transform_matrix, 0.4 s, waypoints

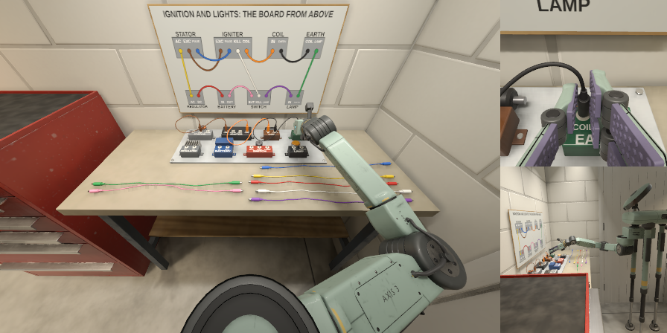R 901 -211 76, 91 -1 -42, -1 -100 0, 11. Base. Head 0 43. Camera 238 0 441, 73 0 -68, 0 -100 0
matrix: 0.421 -0.008 0.907 0.901 -0.001 -1.000 -0.009 -0.211 0.907 0.003 -0.421 0.076; gripper: 0.011
base: 0.000 0.000 0.000
head: 0.001 0.750

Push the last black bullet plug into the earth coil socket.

matrix: 0.438 -0.008 0.899 0.902 -0.007 -1.000 -0.005 -0.211 0.899 -0.004 -0.438 0.059; gripper: 0.001
